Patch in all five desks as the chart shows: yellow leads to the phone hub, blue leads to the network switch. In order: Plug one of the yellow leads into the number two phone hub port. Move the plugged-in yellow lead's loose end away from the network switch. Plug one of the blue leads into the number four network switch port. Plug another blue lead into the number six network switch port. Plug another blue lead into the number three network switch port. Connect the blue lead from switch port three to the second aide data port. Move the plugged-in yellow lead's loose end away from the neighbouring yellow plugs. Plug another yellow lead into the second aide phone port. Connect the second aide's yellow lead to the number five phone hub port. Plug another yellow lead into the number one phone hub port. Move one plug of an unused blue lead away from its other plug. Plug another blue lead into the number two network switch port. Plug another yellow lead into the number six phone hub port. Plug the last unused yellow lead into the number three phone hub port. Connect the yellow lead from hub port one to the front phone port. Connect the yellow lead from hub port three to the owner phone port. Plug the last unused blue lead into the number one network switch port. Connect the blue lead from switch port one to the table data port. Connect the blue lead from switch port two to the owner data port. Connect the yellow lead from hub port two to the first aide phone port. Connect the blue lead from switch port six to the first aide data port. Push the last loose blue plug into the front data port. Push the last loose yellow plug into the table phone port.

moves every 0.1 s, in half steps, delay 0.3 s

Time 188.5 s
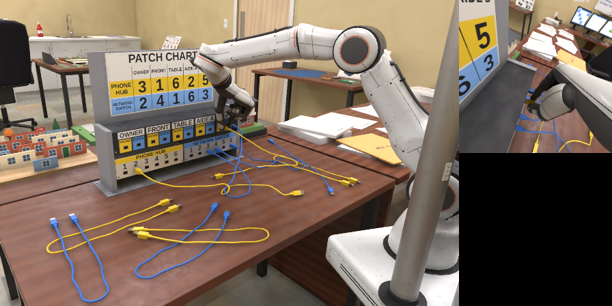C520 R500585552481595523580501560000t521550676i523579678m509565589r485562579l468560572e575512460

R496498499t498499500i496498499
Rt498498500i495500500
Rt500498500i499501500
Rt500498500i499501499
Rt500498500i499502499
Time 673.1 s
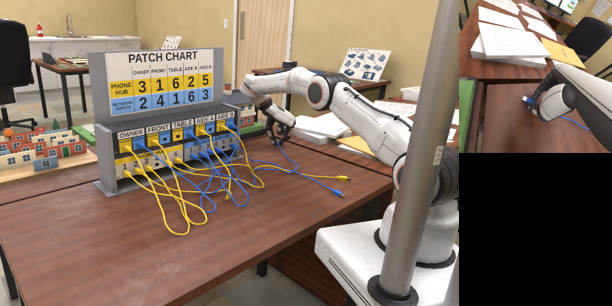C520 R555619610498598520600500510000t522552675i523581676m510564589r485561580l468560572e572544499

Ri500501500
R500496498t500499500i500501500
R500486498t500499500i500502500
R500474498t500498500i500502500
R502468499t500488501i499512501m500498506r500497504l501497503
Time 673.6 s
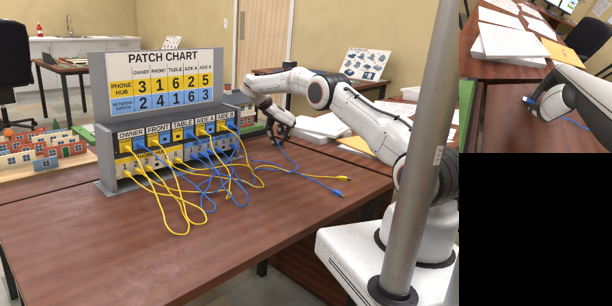C520 R555618610498598520600500510003t521550675i523583676m510564589r485561580l468560572e572544499

R502472499t500487501i499512501m500499506r501496505l500498504
R502484499i499509501m499498511r500498510l501497508
Ri499503501m499499506r500499508l501499505
Ri499501501m499500503
Rm500500503r500500503l501500502
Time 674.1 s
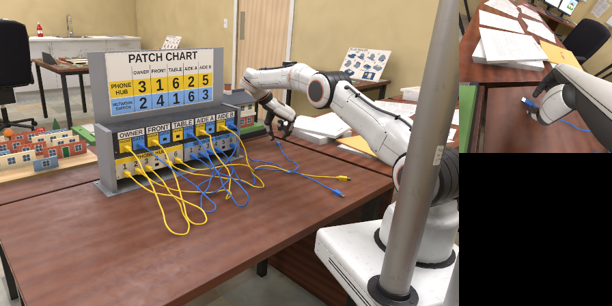C520 R555613610498598520600500510021t521537676i522596677m509562597r486558587l469557578e572543498

Rt500503501i500497500m500500507r500500504l501499505
R504500499500502500500t500501500i500498499m500500506r500500503l501499504
R508504500t500501500i500498499m500500503r500500501l501500502
R510506502500502500500t500501500i500499500m500501501r500499500l500500501
R508506500500502500500t500502500i500499500m500501500r500500499l500500499
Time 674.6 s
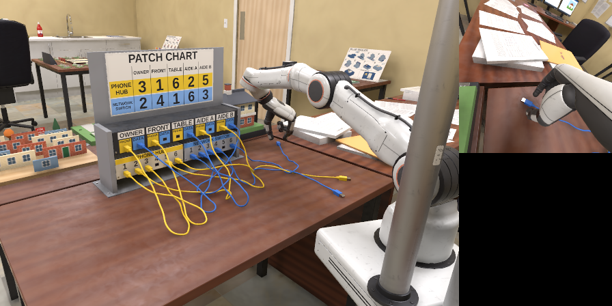C520 R555613610498598520600500509019t521538677i522595678m509561604r486557594l470555584e572543498

R508506500500502500500m500500499r500500499l500500499
R508504500500502500500r500501498
R506506500500502500500i500501500m500500501r500500501l501500501
R502506499i500501500m500500501r500500501l501500500
R502506499m500500499r500500499
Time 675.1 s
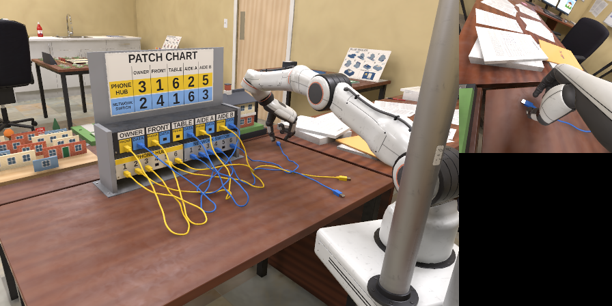C520 R557615611499598520600500507018t521539677i522594678m509562604r486557593l470555583e573545499

R502506499i500499500
R500508498l500500499
R500508498
R500508498
R502508499
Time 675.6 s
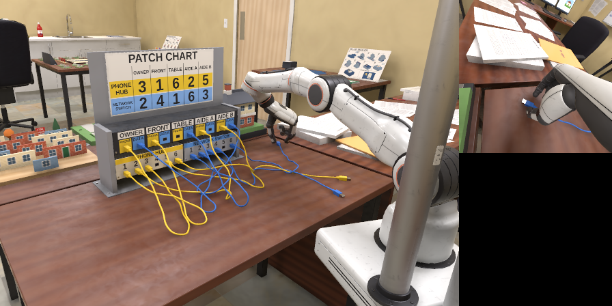C520 R557617611499598520600500507017t521539676i522594678m509562603r486557592l470555583e572546500

R502508499
R502498499
hold
hold
hold
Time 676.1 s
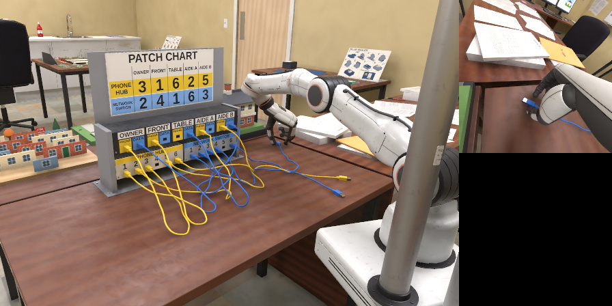C520 R557618611499598520600500507017t521540676i522594678m509562603r486557592l470555583e572546500

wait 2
R502502499t500502500i499499500
R502504499t500506499i500494499m500500498r500500498l500501499
R502506499t501511498i501490498m500500495r500500496l501501496
R502508499t501514497i501488497r500500496
Ri501491497m500500496r500500496l501501497
Rt500508498i500494499m500500496r500501496l501501497
R505508497500504500500m500500496r500501496l500501497
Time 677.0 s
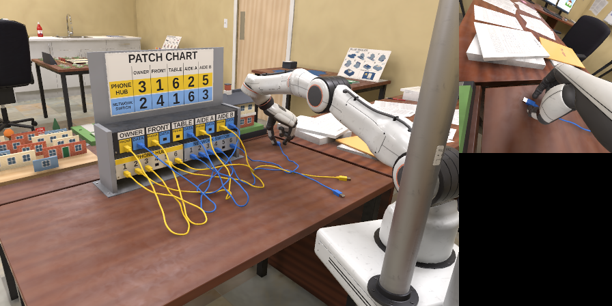C520 R557619611499598520600500507002t522550675i523584676m509562598r486557588l470556579e572547500

R505510497500506500500m500500496r500501496l500501497
R503514497t500507499i501494499m500500496r500501496l500501497
R502516499m500501496l500501497
Rr499501497
Rt501508498i501492498m500502498r499502498l500501498
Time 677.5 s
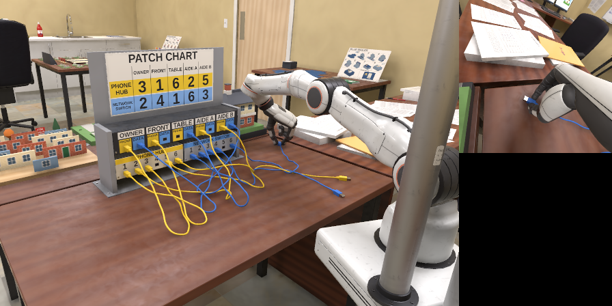C520 R557619611499598520600501504000t522551674i523583676m510562593r486558583l470558575e572548500

hold
Rr500502499
R505514497t501512497i502488496r500501500
R505502497t503524492i504477491m499500501r500500501l501499501
R504488499t504533487i506469486
R504474499500502498500r500501500
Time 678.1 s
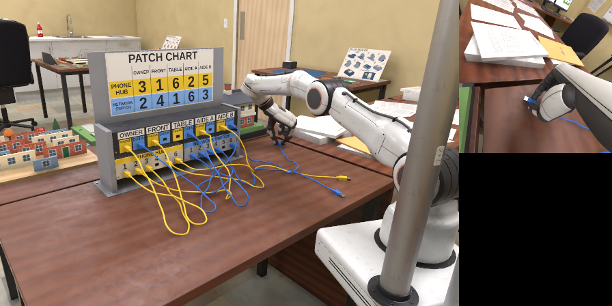C520 R557619611498598520600501504000t522551675i523582676m510564589r486561579l469560572e572548500

R502464499t503530488i505470487m500500499l500501499
R501476496t502523491i504477491m500501498r499502498
Rt502516494i502484494m500501497r499501497l500501498
Rt504513496i496489496
Rt506514496m501500500r500500499
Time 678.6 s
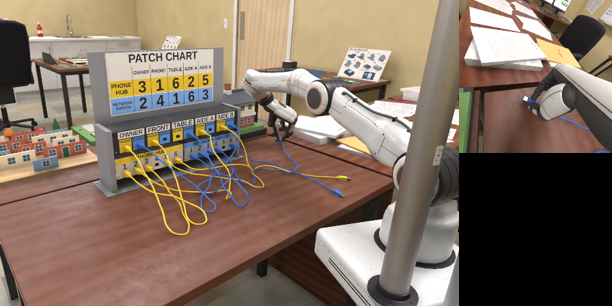C520 R557614611499598520600500503000t520553675i529580677m509564589r486561580l469560572e572548500

Rm500500501l501500501
hold
hold
R501488496
R502478492
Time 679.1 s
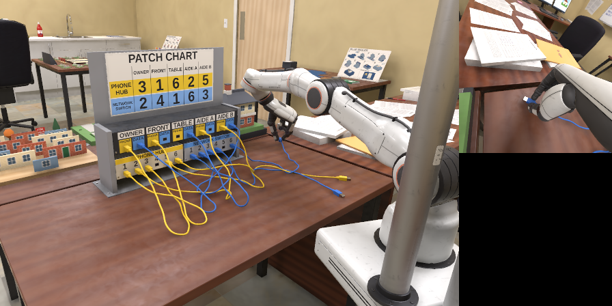C520 R557614611500598520600500504000t522551676i523582677m509565588r486562578l469560571e572548500

R500472482500498500500
R502474467500494500500
R502476457500488500500t502516494i502486495m500499501r500500501
R504480451500484500500t503520492i503482493
R503482447500480500500t503524491i503479492
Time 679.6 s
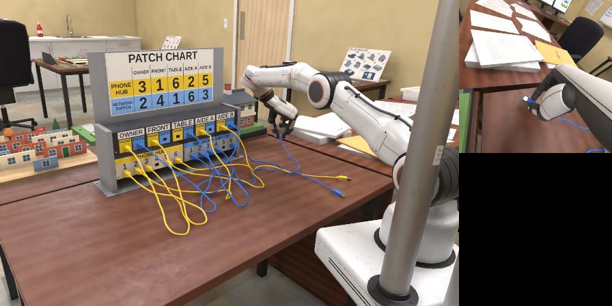C520 R557609606499598520600500507000t523551676i523582677m509565588r486562578l469560572e573538496

R500482440498476501500t503527489i504475489
R501482436498476501500t504531487i505472487
R503482437498478500500t505534485i506468485
R504484443498484500500
R501488453498492500500
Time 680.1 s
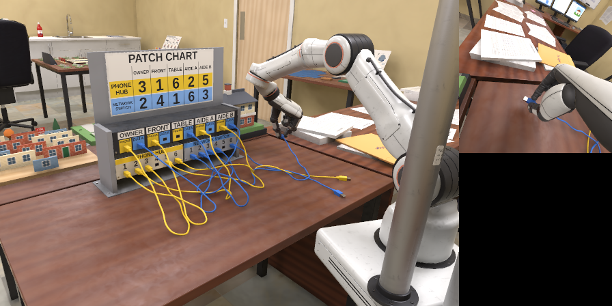C520 R557604591494598520596500528000t522552675i523581676m509564589r486561580l469560572e579513481

R500490465
R502492476
R503496486t505531487i504471487r500500499
R501496494t504524491i503478491m500501499r500501498l500500499
Rt503517494i501484494m500501498
